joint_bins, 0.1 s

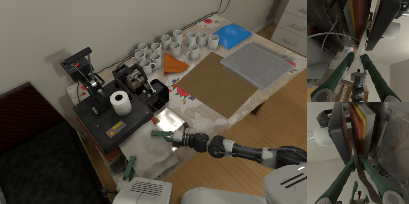R joints 85 -9 -98 64 5 7 -33, 507 372 893, 12 98 -14, 1 -14 -99, 1. L joints -31 66 -25 133 65 3 -56, 349 446 896, 98 -1 -18, 18 1 98, 26. Torso joints 416. Camera 95 205 1779, 57 19 -80, 17 -98 -11

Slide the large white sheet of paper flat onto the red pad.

128 128 128 129 128 128 128 0 128 128 128 128 128 128 128 0 128
